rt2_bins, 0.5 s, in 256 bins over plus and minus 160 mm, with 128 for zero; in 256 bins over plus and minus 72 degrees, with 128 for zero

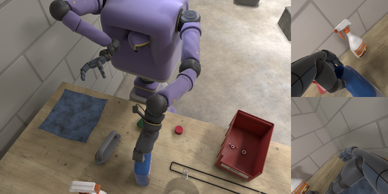R 467 -77 233, 83 44 -34, 47 -88 1, 83, tips 17 -11 104, 26 92 107, 7 92 107. L 720 302 233, 6 1 -100, -100 -5 -6, 27, tips 11 -17 105, 26 -59 106, 7 -59 106. Camera 982 459 980, -54 -27 -80, -41 91 -3

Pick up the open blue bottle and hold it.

0 128 128 128 128 128 128 0 128 128 128 128 128 128 128 128 128 127 125 152 128 128 128 219 129 128 127 128 128 128 128 128 128
